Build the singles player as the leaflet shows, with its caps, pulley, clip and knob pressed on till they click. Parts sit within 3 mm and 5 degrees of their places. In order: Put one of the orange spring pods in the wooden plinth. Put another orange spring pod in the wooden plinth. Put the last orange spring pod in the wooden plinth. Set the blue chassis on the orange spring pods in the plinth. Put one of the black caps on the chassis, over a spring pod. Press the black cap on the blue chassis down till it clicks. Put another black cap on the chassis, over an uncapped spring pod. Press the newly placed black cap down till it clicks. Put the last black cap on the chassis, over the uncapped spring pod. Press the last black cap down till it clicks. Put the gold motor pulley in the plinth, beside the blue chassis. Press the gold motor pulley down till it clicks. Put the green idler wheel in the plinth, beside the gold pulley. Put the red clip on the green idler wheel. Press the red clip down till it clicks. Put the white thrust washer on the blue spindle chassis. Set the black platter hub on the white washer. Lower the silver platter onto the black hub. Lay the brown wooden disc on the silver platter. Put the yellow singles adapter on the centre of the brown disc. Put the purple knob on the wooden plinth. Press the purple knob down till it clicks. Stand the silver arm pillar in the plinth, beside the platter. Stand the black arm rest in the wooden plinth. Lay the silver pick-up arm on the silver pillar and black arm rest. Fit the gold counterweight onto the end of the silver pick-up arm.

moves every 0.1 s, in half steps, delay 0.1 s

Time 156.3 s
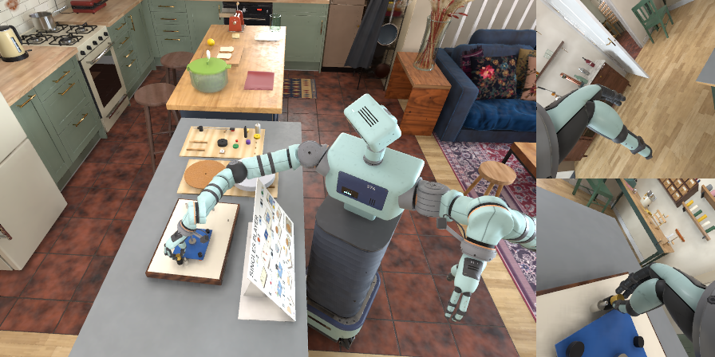C543 R422750418499600501408499460011t513526605i520548606m505551606e471717497 L608674342500600500536500593081t513510603i518411604m503410605e678668383

Rt500498500i500503500m500502500
Rt500498500i500503500m500503500
Rt500495500i500506500m500505500
Rt500497500i500507500
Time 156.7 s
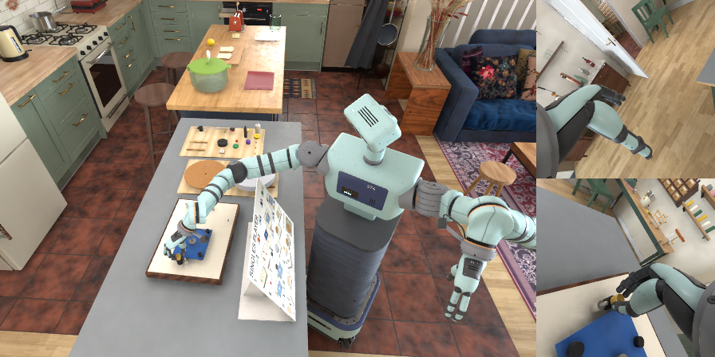C543 R422750418499600501408499460017t513524605i520552606m505554606e471717497 L608674342500600500536500593081t513510603i518411604m503410605e678668383

Ri500505500
hold
hold
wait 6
R503488504
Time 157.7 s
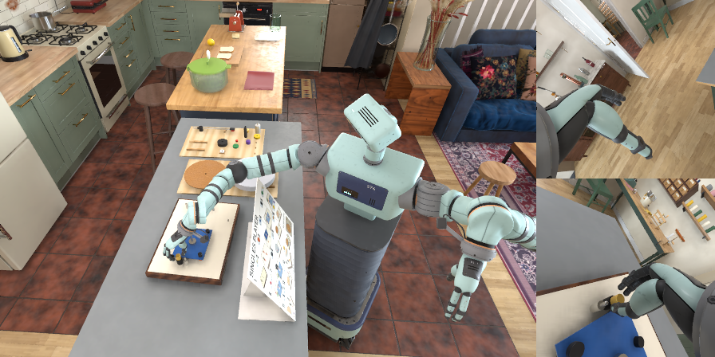C543 R422750418499600501408499460024t512521605i520557606m505557606e471717497 L608674342500600500536500593081t513510603i518411604m503410605e678668383

R503478504t500505500i500496500m500496500
R501480503t500508500i500494500m500494500
R501488503i500493499m500494499
Rt500507499i500493499m500494499
